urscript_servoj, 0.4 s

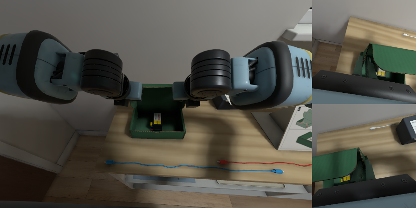R joints 126 31 -85 121 63 -93 85, 523 -91 156, 54 1 -84, 4 -100 2, 11. L joints 136 35 -95 123 66 -84 88, 518 108 157, 55 -2 -84, -5 -100 0, 10. Torso joints 314. Base. Camera 222 3 453, 67 3 -74, 4 -100 0
servoj([2.1923, 0.5436, -1.4754, 2.1043, 1.0916, -1.6299, 1.4788]) # right
rq_move(230) # right
servoj([2.3650, 0.6104, -1.6616, 2.1554, 1.1583, -1.4676, 1.5353]) # left
rq_move(232) # left
set_torso([0.314])
set_base([0.000, 0.000, 0.0000])

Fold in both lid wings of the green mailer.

servoj([2.1809, 0.7382, -1.4439, 2.1339, 1.2120, -1.3575, 0.9171]) # right
rq_move(209) # right
servoj([2.3479, 0.8084, -1.6343, 2.1696, 1.2684, -1.2082, 0.9338]) # left
rq_move(208) # left
